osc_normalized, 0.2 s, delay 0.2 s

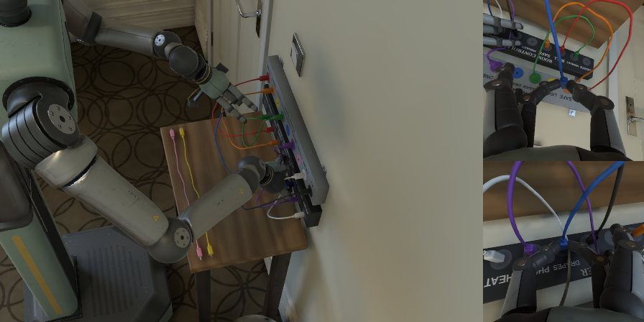R 653 -106 105, 56 21 -80, -12 98 17, 6, tips 0 -13 143, 23 78 145, 0 10 145, -23 78 145. L 551 121 260, 63 -1 -77, -20 97 -17, 6, tips 0 13 144, 23 -81 144, 0 -11 146, -23 -78 145. Base. Camera 240 -971 1551, 17 55 -82, 97 -24 4

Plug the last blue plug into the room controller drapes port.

[-0.002, 0.000, 0.002, 0.000, 0.000, 0.000, 0.62, 0.000, -0.059, 0.017, 0.000, 0.038, -0.030, 0.000, 0.084, 0.026, 0.000, 0.033, -0.027, -0.003, 0.001, 0.002, 0.000, 0.000, 0.000, 1.00, 0.000, 0.000, 0.000, 0.000, 0.000, 0.000, 0.000, 0.000, 0.000, 0.000, 0.000, 0.000, 0.000, 0.000, 0.000]
